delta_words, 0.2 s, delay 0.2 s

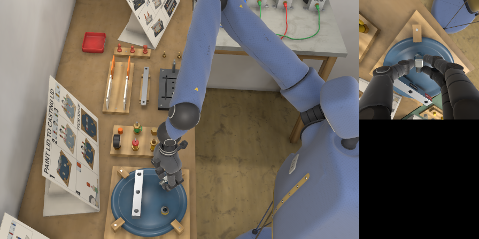R 42 1299 797, 0 100 0, 63 0 -78, 18, tips 0 -22 177, 15 19 179, -15 18 178. Base. Camera 1389, 5 77 64, 100 -7 0

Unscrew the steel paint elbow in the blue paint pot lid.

R right 3 near 2 ccw 37 close 17t500523490i500482492m500485494 B500500500
